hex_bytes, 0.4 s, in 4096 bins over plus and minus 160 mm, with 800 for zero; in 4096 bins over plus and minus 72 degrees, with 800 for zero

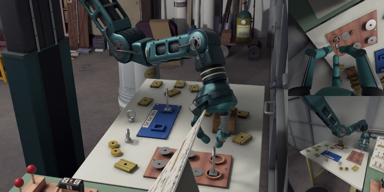R 153 523 863, -1 100 1, -32 -1 95, 22, tips 0 -19 152, 17 10 152, -17 10 153. Base. Camera 647, -2 42 91, 100 5 0

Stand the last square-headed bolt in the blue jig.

80F80682F80980B801DA2800800800800800800800800800800800800
